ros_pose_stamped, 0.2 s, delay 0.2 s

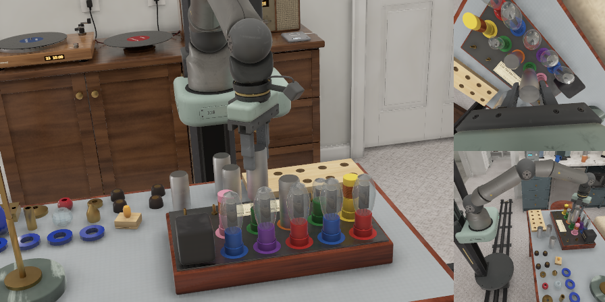R 720 -3 201, 0 0 -100, 77 -64 0, 42. Base. Camera 1767 -186 675, -91 11 -39, 15 99 -7
pose: {position: {x: 0.7202, y: -0.0034, z: 0.2007}, orientation: {x: -0.906, y: -0.423, z: 0.000, w: 0.001}}
gripper: {position: 0.0422}
base: {forward: 0.0000, left: 0.0000, turn_left: 0.000}

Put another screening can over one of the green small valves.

pose: {position: {x: 0.7204, y: -0.0039, z: 0.1488}, orientation: {x: -0.906, y: -0.423, z: 0.000, w: 0.000}}
gripper: {position: 0.0383}
base: {forward: 0.0000, left: 0.0002, turn_left: 0.000}
